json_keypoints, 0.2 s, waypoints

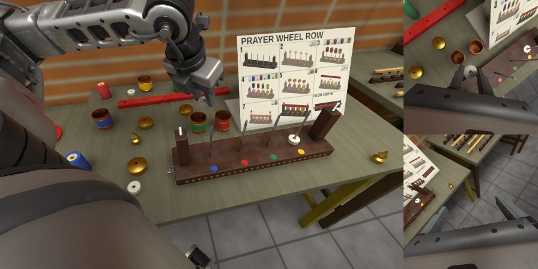R 412 -338 1019, 70 10 -71, 15 -99 0, 110. L 390 268 919, 41 2 -91, 4 -100 0, 29. Base. Head 38 47. Camera 103 50 1169, 54 43 -73, 62 -79 0
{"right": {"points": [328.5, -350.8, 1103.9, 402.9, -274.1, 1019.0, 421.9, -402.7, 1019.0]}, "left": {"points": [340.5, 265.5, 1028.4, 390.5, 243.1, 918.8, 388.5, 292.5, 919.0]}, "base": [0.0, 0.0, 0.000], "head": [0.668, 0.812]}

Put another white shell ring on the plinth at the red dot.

{"right": {"points": [328.5, -351.2, 1104.1, 402.8, -274.3, 1019.2, 421.9, -402.9, 1019.2]}, "left": {"points": [358.4, 213.1, 1038.4, 410.8, 201.7, 928.8, 402.2, 244.5, 928.9]}}
